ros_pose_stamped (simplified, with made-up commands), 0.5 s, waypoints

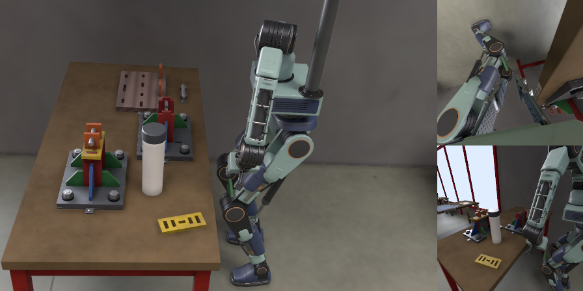R 179 285 739, 3 -65 -76, 100 4 0, 28. Base. Camera 456 1716 1839, -12 -82 -56, -99 8 10
pose: {position: {x: 0.1789, y: 0.2852, z: 0.7389}, orientation: {x: 0.650, y: 0.675, z: -0.241, w: 0.253}}
gripper: {position: 0.0281}
base: {forward: 0.0000, left: 0.0000, turn_left: 0.000}

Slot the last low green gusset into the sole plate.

pose: {position: {x: 0.1564, y: 0.2433, z: 0.5856}, orientation: {x: 0.561, y: 0.646, z: -0.347, w: 0.384}}
base: {forward: -0.0001, left: 0.0000, turn_left: 0.000}
